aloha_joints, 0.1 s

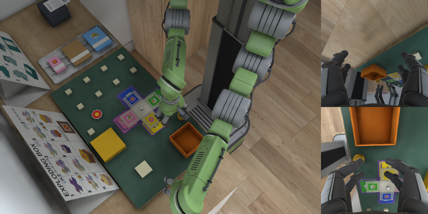R joints -45 -16 65 56 50 -134 95, 370 93 947, 0 0 -100, 100 0 0, 50, tips 18 -33 146, 18 33 146, -18 32 146, -18 -33 146. L joints 22 23 48 20 130 147 -125, 510 332 953, -29 -29 -91, 71 -71 0, 124, tips 18 70 147, 18 -70 147, -18 -70 147, -18 70 147. Torso joints 809. Base. Camera 727 509 2085, -27 -37 -89, -77 64 -3
[0.391, 0.395, 0.840, 0.340, 2.277, 2.567, -2.177, 0.99, 0.018, 0.070, 0.147, 0.018, -0.070, 0.147, -0.018, -0.070, 0.147, -0.018, 0.070, 0.147, -0.789, -0.280, 1.141, 0.985, 0.864, -2.334, 1.653, 0.39, 0.018, -0.033, 0.146, 0.018, 0.033, 0.146, -0.018, 0.032, 0.146, -0.018, -0.033, 0.146, 0.809, 0.000, 0.000, 0.000]

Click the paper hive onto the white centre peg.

[0.391, 0.393, 0.843, 0.341, 2.276, 2.568, -2.178, 0.98, 0.018, 0.070, 0.147, 0.018, -0.070, 0.147, -0.018, -0.070, 0.147, -0.018, 0.069, 0.147, -0.808, -0.346, 1.176, 1.021, 0.870, -2.342, 1.676, 0.40, 0.018, -0.032, 0.146, 0.018, 0.033, 0.146, -0.018, 0.032, 0.146, -0.018, -0.032, 0.146, 0.809, 0.000, 0.000, 0.000]
